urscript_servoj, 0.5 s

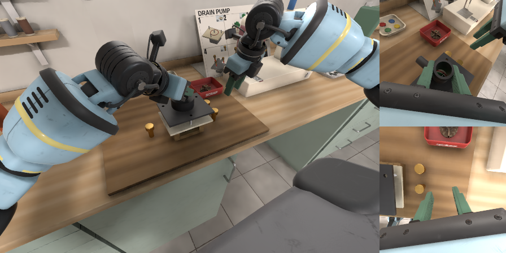R joints 118 65 -75 103 -94 94 22, 530 -383 1023, 24 0 -97, 25 -97 6, 40. L joints 104 -3 -65 83 -125 63 19, 550 -214 1056, 39 -70 -60, -88 -48 -1, 35. Torso joints 399. Base. Head -29 45. Camera 188 -39 1307, 63 -34 -70, -48 -88 0
servoj([2.0679, 1.1422, -1.3136, 1.7978, -1.6465, 1.6460, 0.3771]) # right
rq_move(162) # right
servoj([1.8148, -0.0553, -1.1276, 1.4523, -2.1735, 1.1008, 0.3253]) # left
rq_move(173) # left
set_torso([0.399])
set_base([0.000, 0.000, 0.0000])
set_head([-0.4976, 0.7792])

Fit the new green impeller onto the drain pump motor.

servoj([1.7891, -0.0499, -1.1377, 1.4540, -2.1876, 1.0778, 0.3239]) # left
rq_move(195) # left
